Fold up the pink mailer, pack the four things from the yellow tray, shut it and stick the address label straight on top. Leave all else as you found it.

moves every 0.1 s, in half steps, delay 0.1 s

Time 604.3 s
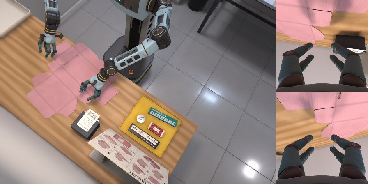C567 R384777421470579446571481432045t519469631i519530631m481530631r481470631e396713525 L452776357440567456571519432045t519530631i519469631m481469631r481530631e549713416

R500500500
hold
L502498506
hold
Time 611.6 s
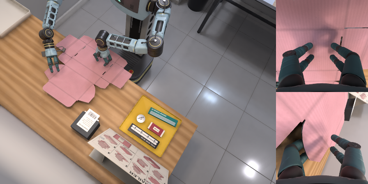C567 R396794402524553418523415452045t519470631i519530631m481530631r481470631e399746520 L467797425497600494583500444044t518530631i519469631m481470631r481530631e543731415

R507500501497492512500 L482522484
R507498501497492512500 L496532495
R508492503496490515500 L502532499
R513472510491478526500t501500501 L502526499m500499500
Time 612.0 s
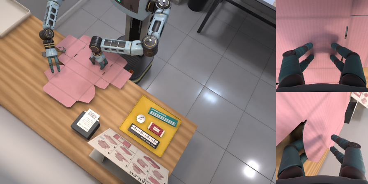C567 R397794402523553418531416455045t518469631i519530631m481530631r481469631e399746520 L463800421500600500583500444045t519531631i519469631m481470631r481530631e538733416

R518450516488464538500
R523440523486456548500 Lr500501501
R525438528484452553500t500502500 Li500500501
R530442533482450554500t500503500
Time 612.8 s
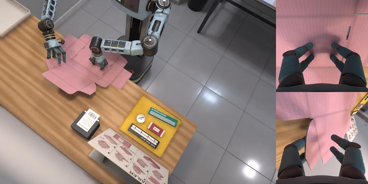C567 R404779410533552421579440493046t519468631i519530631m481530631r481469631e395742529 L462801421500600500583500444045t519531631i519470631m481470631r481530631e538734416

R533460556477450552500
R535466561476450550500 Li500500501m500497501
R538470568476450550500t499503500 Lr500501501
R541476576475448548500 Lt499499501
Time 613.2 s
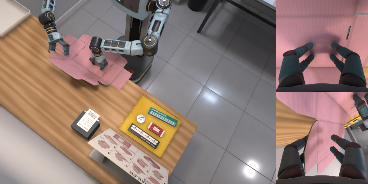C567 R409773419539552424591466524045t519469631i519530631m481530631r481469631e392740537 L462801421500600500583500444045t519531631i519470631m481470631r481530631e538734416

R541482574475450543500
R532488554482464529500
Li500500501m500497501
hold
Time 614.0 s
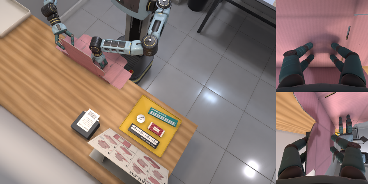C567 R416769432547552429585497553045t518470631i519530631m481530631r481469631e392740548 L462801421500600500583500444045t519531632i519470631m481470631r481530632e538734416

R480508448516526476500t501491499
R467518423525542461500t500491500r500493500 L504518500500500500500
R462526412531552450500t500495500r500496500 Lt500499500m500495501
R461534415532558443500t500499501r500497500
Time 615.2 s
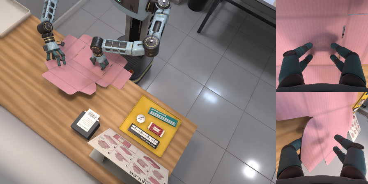C567 R403782406533553422572432484062t518461631i519539631m481539631r481460631e396743525 L465798419500600500580500441045t518530631i519468631m481466631r481532631e540733415

L585492446500602500500
L588498442500608500500
L588500440499610498500
Rt501500499 L588500442499610498500m500501500e576488500
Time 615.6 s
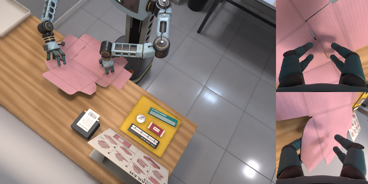C567 R403782406532552421571432484062t518461631i519539631m481539631r481461631e396743525 L479796410499600500536501407045t518530631i519469631m481468631r481531631e553731413

L588500442499610498500
L588500442499610498500
L586500443499610498500
L570508455499590498500
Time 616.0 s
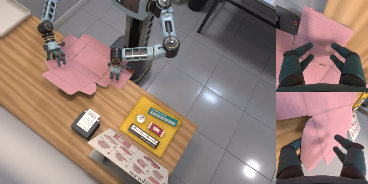C567 R403782406532552421571432484062t519461630i519539631m481539631r481461631e396743525 L493796401500600500475500403045t518530631i519469631m481469631r481531631e566730414

L545522474500556500500
R501500502t500500501 L519534489
L506542498
R506486515494478507500 L501534502
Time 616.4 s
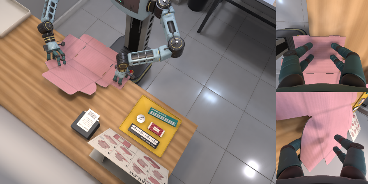C567 R403782406532553421571432484062t519461631i519539631m481539631r481461631e396743525 L500800396500600501445500416045t518530631i519469631m481469631r481531631e574731415

R516466537486446517500t499501500 L501522502
R526448554475418528500 Li500501500m500501500
R532440565467404534500
R542446578458412544500 Lr500499500
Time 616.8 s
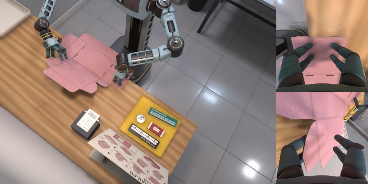C567 R406776412549550429579439511062t518461631i519539631m481539631r481461631e396744526 L500801396500600500445500416045t518531631i519469631m481469631r481531631e573731415

R554458594447432553500
R562480608435444561500
R565502616429444563500 Li500502501
R558524610428436561500t501500500r500502500 Lt501501501m500502501
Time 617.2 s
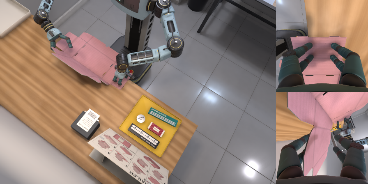C567 R414770428560547436579475556062t518461631i519539631m481539631r481460631e394745536 L500801396500600500445500416045t518530631i519468631m481468631r481531631e573732415

R548542597431428558500 Li500502501
R538554577433420553500r500503500
R528562564436414549500r500504500e509528500 Lr500499501
R518562547444408548500 Li500502501m500502501
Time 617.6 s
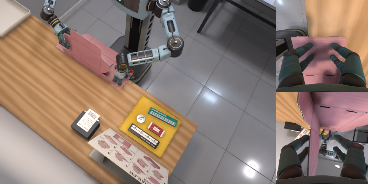C567 R421777444570544443551526582062t519461631i519539631m481539631r481458631e394749550 L500801396500600500445500417045t519531631i519469631m481469631r481531631e573732415

R510562533456404550500r500505501
R502558521469402555500r500505501
R500552515479404562500r500505501 Lr500498500
R498536512488422553500r500505500 Li500502500
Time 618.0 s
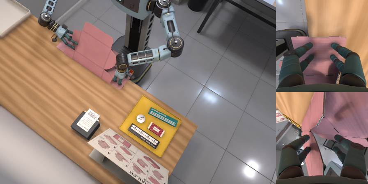C567 R423787451579554472493554584062t519461631i519539631m481539631r481460631e395753542 L500801396500600500445500417045t519531631i519469631m481469631r481531631e573732415

hold
R499500498502498504500 Lt500501500
R502482490508542473500 Li500503500
R503468486514574452500
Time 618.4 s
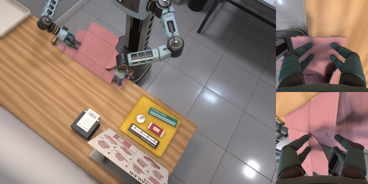C567 R423790452575565487466554577062t519461631i519539631m481539631r481461631e396751533 L500801396500600500445500417045t519530631i519469631m481469631r481531631e573732415

R504454483522592445500
R500444474533596444500
R495436463542596447500r500501500 Lm500503500
R484436448554590448500r500500499
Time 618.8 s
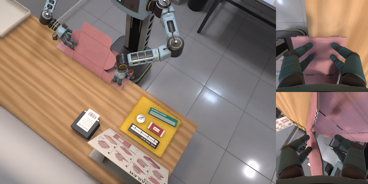C567 R423782448577547457522545587062t519461631i519539631m481539631r481464631e395753546 L500801396500600500445500417045t519531631i519469631m481469631r481531631e573732415

R477436436562586447500
R467444418568580445500r500499499 Li500503500
R458452403570574439500r500499500e493468433 Lr500497500
R460466413556556448500r500498500e497474427
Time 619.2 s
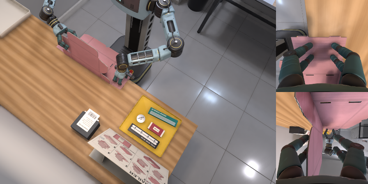C567 R419773438565546439568502573062t519461631i519539631m481539631r481463631e394748548 L500801396500600500445500417045t519531631i519469631m481469631r481531631e573732415

R472480440535536465500
hold
R498496490
hold
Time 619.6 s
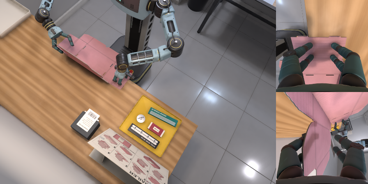C567 R415770428561546436579474556062t519461631i519539631m481539631r481461631e393745539 L500801396500600500445500417045t519531631i519469631m481469631r481531631e573731415

Lr500497500
R491502495504500498500t500505500i500495500m500495500r500506501 L503514503
R461510486520498485500 L507490506
R428516485533498475500t500505500i500495500m500495500 L509468511500494500500
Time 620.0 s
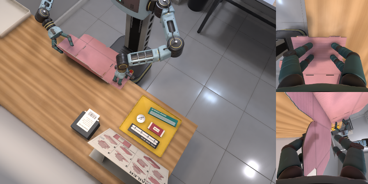C567 R414769428561546436579473555058t519463631i519538631m481538631r481463631e393745539 L500801396500600500445500417045t519531631i519470631m481470631r481531631e573731415

R412516512526498475500t500505500i500495500m500495500r500505500 L498464516500480500500t500499500r500497500
R411514545512500486500t500501500i500499500m500499500r500501500 L485470522500466500500i500499500m500499500r500501500
R412514573496502495500t500515497i500478495m500478495r500522494 L474486526500456500500i500498500m500498500
R425516585495506493500t500501500i500498500m500498500r500502500 L465494530500448500500r500502500
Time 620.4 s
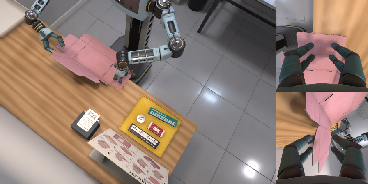C567 R400772430567547443574457552049t519468631i519533631m481533631r481468631e395745531 L500797398500600500455500411043t519531631i519472631m481472631r481529631e574730415

R473518594509514476500t500513497i500480495m500480495r500519495 L454500535500434500500i500498500
R527516604524522455500t500494502i500507502m500507502r500491502 L445502539500418500500e446498491
R568516612537528438500t500496501 L438502544500408500500
R584516618542530430500 L439500546500406500500
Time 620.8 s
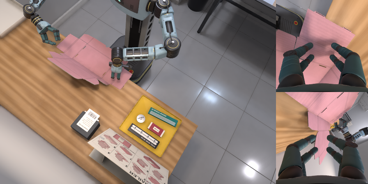C567 R396775445568540439571444542031t519475630i519522630m481522630r481478630e393746544 L492797404500600500492500400045t519531631i519470631m481470631r481530631e568730414

R588516619543530427500 L446498541500418500500
R590516618543530427500r500498500 L455498532501432502500
R592516617543530427500 L464500527501444502500
R593516614541530428500 L463500525499446503500
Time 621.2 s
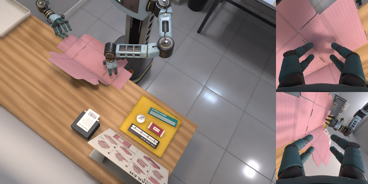C567 R410778464570528434547413514044t519470631i519530631m481530631r481470631e395742568 L483796410500600500537500407045t519531631i519470631m481470631r481530631e559730413

R596522607535526435500 L440502532496442506500
R602530595525520446500 L411502541491434510500
R609542577511510460500 L389502546488428512500
R617554563497504473500 L389502546488430514500
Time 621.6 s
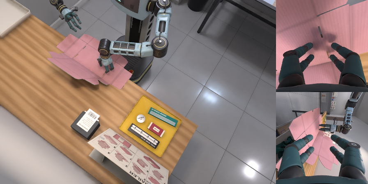C567 R425781481567517428515402491044t519470631i519530631m481530631r481470631e400731583 L472797415498600497566499425045t519531631i519470631m481470631r481530631e551731414

R623560552489500481500 L420506532491450510500
R619560544487498486500 L460512517
R598560521492498491500 L490518507
R572560495 L501522502
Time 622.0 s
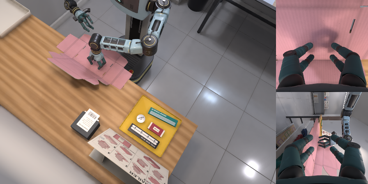C567 R444790490568505427503400496044t519470631i519530631m481530631r481470631e401732584 L459798420495600492584499445045t519531631i519470631m481470631r481530631e537732416

R553562477 L503528501
R539558464 L502532499
R514540442e494560455 L503526501
R491510423
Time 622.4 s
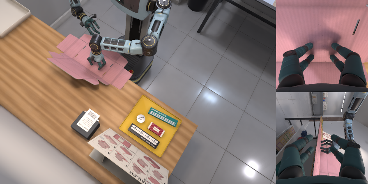C567 R452800486568503427502400498044t519470631i519530631m481530631r481470631e400744579 L459800420495599492584500445045t519531631i519470630m481470631r481530631e537734416

R481456432504500505500
R484412453510498509500 L504524498t500498501
R483390455522494521500 Li500498502
R474400435533490531500
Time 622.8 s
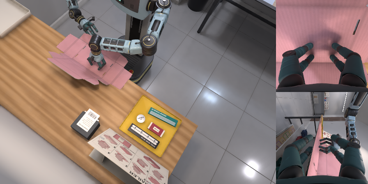C567 R450794476569507428505400495044t519470631i519530631m481530631r481464631e398746575 L459801420495600492584500446045t519532630i519470630m481470631r481530631e536734417

R460436406541486543500r500509500
R451474391543488549500r500512500 Lt500497501
R456500408535492541500r500512499 Li500498502
R470510435524496531500r500509499
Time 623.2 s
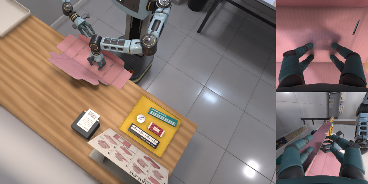C567 R445785464570538439527407474044t519470631i519530631m481530631r481468631e395739570 L459801420495600492584500446045t519531631i519470630m481470631r481530631e536734417

R483514461516496521500 Li500498502
R490514478509496516500 Li500498502
R494510485507498510500r500501500
R499504498501500502500r500498501 Lt500497501
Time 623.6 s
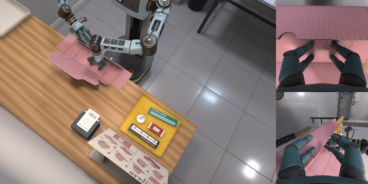C567 R442787458566551445539414467044t519470631i519530631m481530631r481476630e393739561 L459800420495600492584500446045t519531631i519470631m481470631r481530631e536734417

R509486520487504486500r500497501
R514474538476508475500r500495501
R513476536477508477500r500494501
Rr500494501
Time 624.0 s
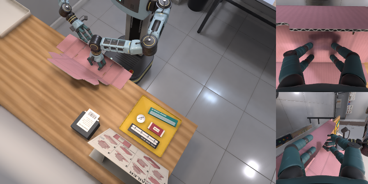C567 R443784461568543440532410472044t519470631i519530631m481530631r481474631e393739564 L459800420495600493584500446045t519531631i519470631m481470631r481530631e537734417

hold
Rr500496500
hold
Li500498501
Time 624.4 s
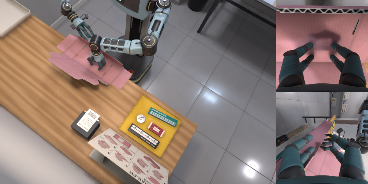C567 R444783462568537437528407475044t519470631i519530631m481530631r481470631e395739568 L459800420495600493584500446045t519531631i519470631m481470631r481530631e537734417

R511504521503498501500 Lt500497500
R526510556504496505500r500497500
R521512578507490506500r500497500
R493514575505484507500
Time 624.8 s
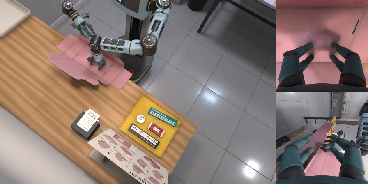C567 R446784467568539438529408474044t519470631i519530631m481530631r481468631e395738571 L459800420495600493584500446045t519531631i519470631m481470631r481530631e537734417

R464512563504478505500r500501500
R445514554504474505500
R440510524503478503500r500502500
R443506479
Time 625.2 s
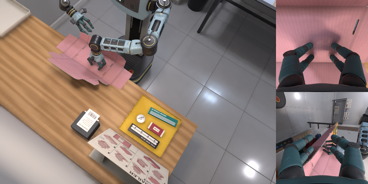C567 R441786478573543447535410476044t519470631i519530631m481530631r481468631e398734578 L459800420495600493584500446045t519531631i519469631m481470631r481530631e537734417

R448502435 Li500497502
R449502413
R466502397e476532410
R492504386
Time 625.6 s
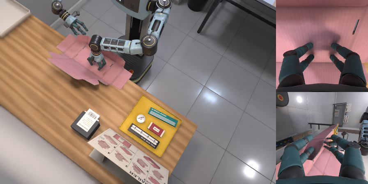C567 R432787469576543451536410477044t519470631i519530631m481530631r481469631e395738570 L459800420495600493584500446045t519531631i519470631m481470631r481530631e537734417

R526508393
R551514412r500501500
R564516442 L503526501496500502500
R565516470
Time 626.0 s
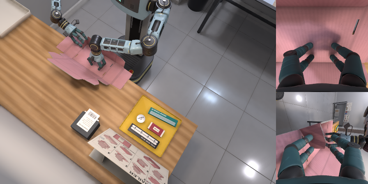C567 R435788453576543451536410476045t519469631i519530631m481530631r481469631e392743554 L459800420495600493584500445045t519531631i519470631m481470631r481530631e537734417

R562514486
R556512493t499500500 Lt499496500
R543510494
R527506497
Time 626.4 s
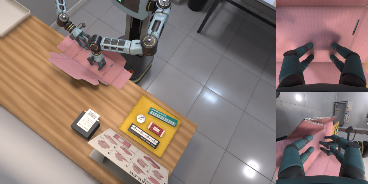C567 R445790450575543451537410476044t518470631i519530631m481530631r481470631e393745550 L459800420495600492584500446045t519531631i519470631m481470631r481530631e537734416

hold
hold
Rt501499500
Li500496501
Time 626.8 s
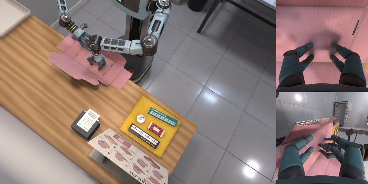C567 R447791450575543451537410476044t518470631i519530631m481530631r481470631e393746549 L459800420495600493584500446045t518531631i519470631m481470631r481530631e537734416

hold
Lt500496501
R475494502503500501500
R435484506504500505500
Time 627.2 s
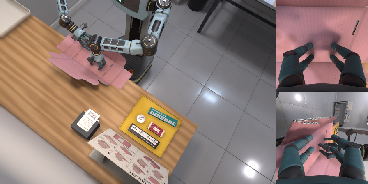C567 R447791450575543451537410476045t519470631i519530631m481530631r481470631e393746549 L459800420495600492584500446045t518530631i519469631m481470631r481530631e537734417

R399478518510500513500
R384478533515500524500
R380486539521500534500
R381496536525502542500 Lt500497500i500497502
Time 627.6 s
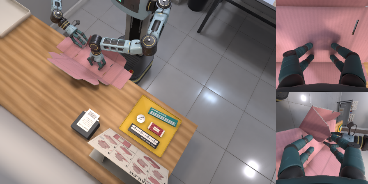C567 R432788454571552453544415472045t519469631i519531631m481530631r481470631e392742552 L459800420496600492584499446045t518530631i519469631m481470631r481530631e536734417

R378510520527502547500
R376522501528504549500
R399520489522504541500
R439514489514504527500
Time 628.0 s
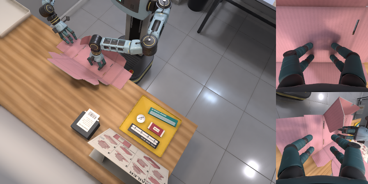C567 R412790457555574461562433460046t519469631i519531631m481530631r481470631e391736554 L459800420495600492584500446045t519531631i519470631m481470631r481530631e537734417

R473506494
hold
hold
hold
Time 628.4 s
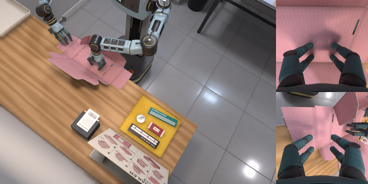C567 R406791456548580463567440457046t519469631i519531631m481530631r481470631e391735551 L459800420495600492584500446045t519531631i519470631m481470631r481530631e537734417

hold
hold
R500502496 Li500496502
R500504496
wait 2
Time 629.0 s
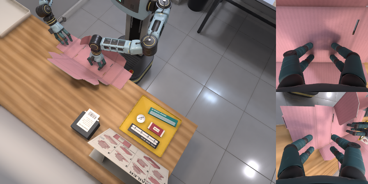C567 R406791456548580463567440457046t519469631i519531631m481530631r481470631e391735550 L459800420495600492584500446045t519531631i519470631m481470631r481530631e537734417

Lt500496500
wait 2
R461510491509502516500
R424520481515504529500
R410520458515504530500
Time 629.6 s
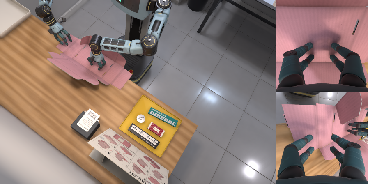C567 R404792455545582465569443456046t519469631i519531631m481530631r481470631e391735550 L459800420495600492584500446045t519531631i519470631m481470631r481530631e537734416

R421516438511502521500
R437508425506502513500
R443506418504502509500
R444504415503502507500 Li500495502
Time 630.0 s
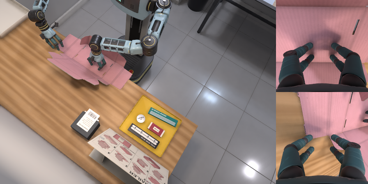C567 R391795446535589470574454452046t519469631i519531631m481530631r481470631e392735537 L459800420495600493584500446045t519531631i519470631m481470631r481530631e537734416

R451504417503500507500
R485504419
R524504429 Lt500495501
R552502475e499490498
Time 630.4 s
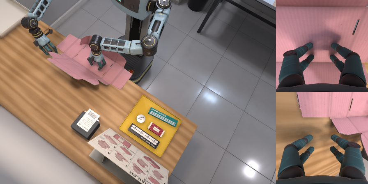C567 R385795433533590472576457451046t519469631i519531631m481530631r481470631e398736518 L459800420495600493584500446045t519531631i519470631m481470631r481530631e537734416

R565502529
R571502574 Li500496501
R576504591 L501526502t500497500
R587504586
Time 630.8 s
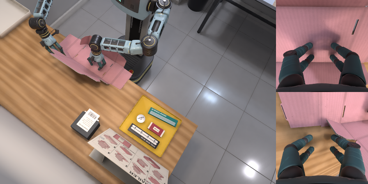C567 R395795436531590471576458451045t519469631i519530631m481530631r481470631e395735523 L459800420495600492584500446045t519530632i519469631m481470631r481530631e537734416

R596504570502500499500
R605504526503500503500
R609504481507498506500
R606504439508498509500i500501499
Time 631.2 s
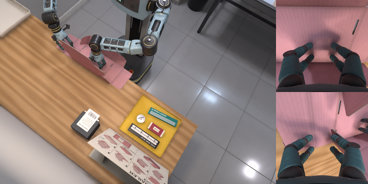C567 R410796446530591471576459450045t519469631i519530631m481530631r481470631e392733537 L459800420495600492584500446045t519530631i519469631m481470631r481530631e537734417

R596502419508498509500
R566502437506500508500
R532502469m500503500
R484500518500500500500i500500501 Li500497502
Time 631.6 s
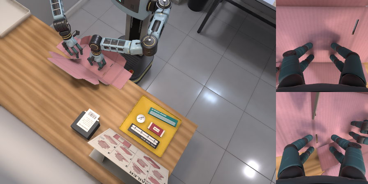C567 R424797435525594475579466449046t519469631i519531631m481529631r481470631e395732524 L459800420495600492584500446045t519530631i519469631m481470631r481530631e537734417

R448498557496500495500m500503500
R419498579493500490500 Lt500498501
R414492579493500488500
R442468553502500499500
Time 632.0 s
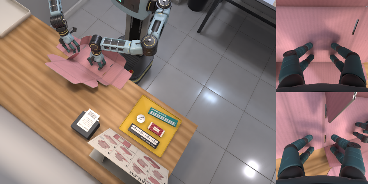C567 R416796444527592473578462450046t519469631i519531631m481531631r481470631e393732531 L459800420495600492584500446045t519530631i519469631m481470631r481530631e537734416

R482438525515500515500m500499500e497462503
R518418501526498530500e508440457 Lt500497500
R536410487533498536500
R547414478536498539500
